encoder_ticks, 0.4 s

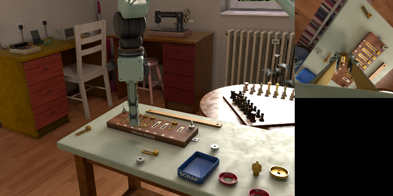R joints 31 49 99 1 32 -64, 724 -413 852, 1 1 -100, 53 -85 0, 15. Torso joints 150. Base. Camera 147 381 1326, 51 -78 -37, -85 -53 -4
2401,2610,3174,2062,2408,1321,15,150,0,0,2048

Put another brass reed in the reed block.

2437,2605,3187,2050,2398,1697,8,150,0,0,2048
